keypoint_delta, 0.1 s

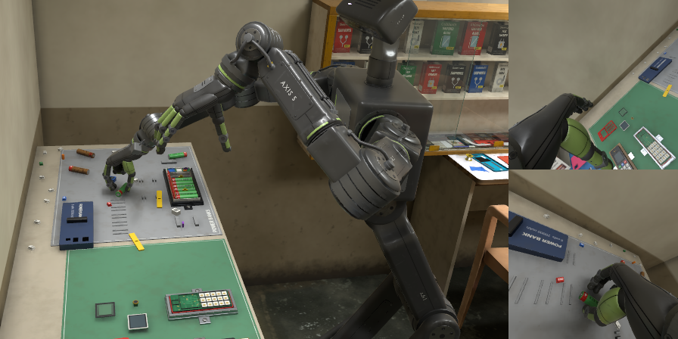R -334 813 1551, 0 100 0, -98 0 19, 28, tips 15 25 125, 23 68 126, 7 69 126, -10 40 66, -21 39 59. L -78 429 1002, 0 100 0, 100 0 7, 96, tips 15 12 123, 21 -106 124, 4 -106 125, -13 -107 122, -28 -104 102. Base. Camera 840, 3 43 90, 100 -7 0

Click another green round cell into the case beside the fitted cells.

R500510500504500500496500501t500500500i500501500m500500500r500500500l500500499 L500500500 B500500500
